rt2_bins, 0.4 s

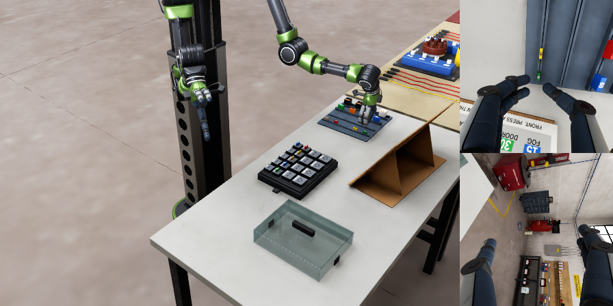R 504 -468 1259, 85 -49 -17, 15 -8 99, 126, tips 0 -75 146, 12 74 147, -12 74 147. L 563 356 898, 1 -11 -99, -9 99 -11, 19, tips 0 19 145, 12 -18 146, -12 -18 147. Base. Camera 1425 -1189 1966, -61 54 -58, 68 73 -4

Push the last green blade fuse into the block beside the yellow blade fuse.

0 128 128 128 128 128 128 0 128 128 128 128 128 128 128 128 128 128 128 125 128 128 128 215 128 128 128 128 128 128 128 128 128 128 128 128
